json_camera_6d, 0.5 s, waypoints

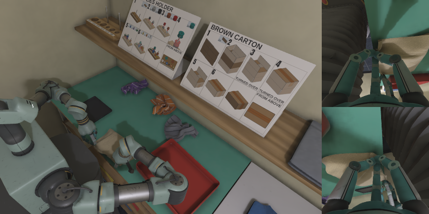R -228 295 1107, -36 52 77, -93 -15 -33, 0, tips 0 -6 146, 8 -1 147, -3 7 147. L -384 201 1183, 17 81 56, 35 -58 74, 0, tips 0 3 145, 8 -3 148, -6 -3 148. Base. Camera 1043, 6 -70 -71
{"right": {"position": [-0.228, 0.295, 1.107], "rotation": [0.056, 0.838, -0.542, -0.932, -0.151, -0.329], "gripper": 0.000, "thumb": [0.000, -0.006, 0.146], "index": [0.008, -0.001, 0.147], "middle": [-0.003, 0.007, 0.147]}, "left": {"position": [-0.384, 0.201, 1.183], "rotation": [-0.923, -0.070, 0.379, 0.347, -0.579, 0.737], "gripper": 0.000, "thumb": [0.000, 0.003, 0.145], "index": [0.008, -0.003, 0.148], "middle": [-0.006, -0.003, 0.148]}, "base": [0.000, 0.000, 0.000]}

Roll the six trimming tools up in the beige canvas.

{"right": {"position": [-0.233, 0.307, 1.111], "rotation": [0.056, 0.838, -0.543, -0.933, -0.150, -0.328], "gripper": 0.040, "thumb": [0.000, 0.021, 0.127], "index": [-0.028, -0.016, 0.116], "middle": [0.027, -0.016, 0.117]}, "left": {"position": [-0.387, 0.211, 1.190], "rotation": [-0.923, -0.071, 0.379, 0.347, -0.580, 0.737], "gripper": 0.040, "thumb": [0.000, -0.020, 0.128], "index": [-0.026, 0.015, 0.117], "middle": [0.029, 0.016, 0.116]}, "base": [0.000, 0.000, 0.000]}
